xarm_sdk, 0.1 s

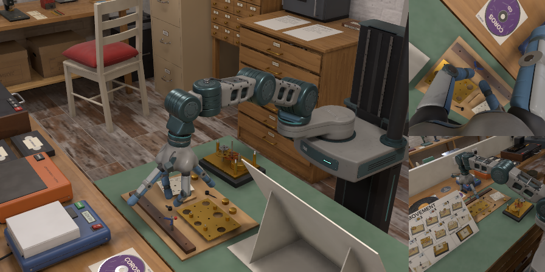R 769 109 948, 16 1 -99, 3 -100 -1, 20, tips 0 -20 157, 124 0 138, 0 19 157, -124 0 138. Base. Camera 1292 1094 1725, -47 -75 -47, -84 54 -1
arm.set_servo_cartesian([769.3, 108.6, 948.1, -179.5, -9.0, 1.8])
arm.set_gripper_position(107)
arm.move_thumb(0.0, -19.9, 157.1)
arm.move_index(124.3, 0.0, 137.9)
arm.move_middle(0.0, 19.4, 157.2)
arm.move_ring(-123.8, 0.0, 138.2)
base.move(0.0, 0.0, 0.0)

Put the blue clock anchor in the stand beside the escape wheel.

arm.set_servo_cartesian([769.0, 108.5, 947.8, -179.7, -9.1, 1.9])
arm.set_gripper_position(108)
arm.move_thumb(0.0, -19.7, 157.6)
arm.move_index(124.4, 0.0, 138.2)
arm.move_middle(0.0, 19.3, 157.5)
arm.move_ring(-123.7, 0.0, 138.4)
base.move(0.1, 0.0, 0.0)
